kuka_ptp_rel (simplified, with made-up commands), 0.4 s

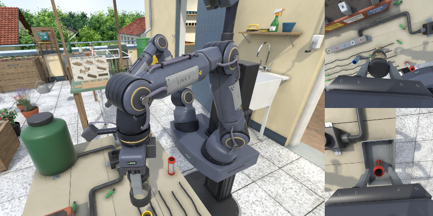R joints -9 21 1 109 -25 57 26, 416 -179 903, 0 0 -100, 0 -100 0, 54. L joints -35 31 -58 70 6 86 139, 500 305 1053, 0 0 -100, -39 -92 0, 51. Torso joints 443. Base. Camera 563 584 1386, -38 -81 -45, -90 43 -1

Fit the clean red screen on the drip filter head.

R: PTP_REL {A1 -7.83, A2 -2.42, A3 3.62, A4 -3.05, A5 2.16, A6 8.75, A7 7.78}
L: PTP_REL {A1 0.07, A2 0.07, A3 0.03, A4 -0.09, A5 0.04, A6 0.04, A7 -0.01}
L: GRIP(38.8)
